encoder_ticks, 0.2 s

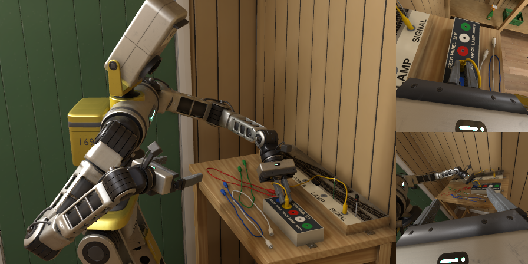R joints -40 30 77 141 -42 80 -37, 222 -281 279, 55 82 -18, 81 -57 -14, 110. L joints 61 31 -74 93 -102 45 -16, 508 -17 61, 26 -69 -67, -94 -35 -1, 11. Torso joints 433. Base. Camera 393 -1587 872, -9 93 -35, 100 8 -3
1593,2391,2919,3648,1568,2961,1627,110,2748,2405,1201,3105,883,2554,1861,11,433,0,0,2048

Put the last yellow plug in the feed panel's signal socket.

1593,2393,2922,3649,1570,2960,1630,110,2761,2400,1198,3103,886,2581,1875,0,432,0,0,2048
